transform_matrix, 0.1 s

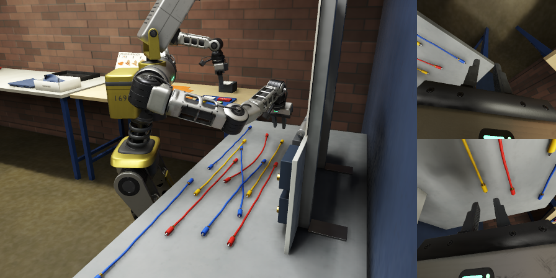R 555 102 102, 21 43 -88, -88 47 2, 28. L 312 430 205, 14 0 -99, -1 100 0, 28. Base. Camera 264 -1227 569, -1 93 -37, 100 1 -1
right matrix: -0.418 -0.884 0.210 0.555 -0.774 0.467 0.427 0.102 -0.476 0.016 -0.880 0.102; gripper: 0.028
left matrix: -0.991 -0.006 0.137 0.312 -0.005 1.000 0.003 0.430 -0.137 0.002 -0.991 0.205; gripper: 0.028
base: 0.000 0.000 0.000

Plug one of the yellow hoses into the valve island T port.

right matrix: -0.369 -0.905 0.211 0.570 -0.785 0.425 0.451 0.132 -0.498 0.001 -0.867 0.073
left matrix: -0.991 -0.005 0.137 0.312 -0.005 1.000 0.001 0.430 -0.137 0.001 -0.991 0.204
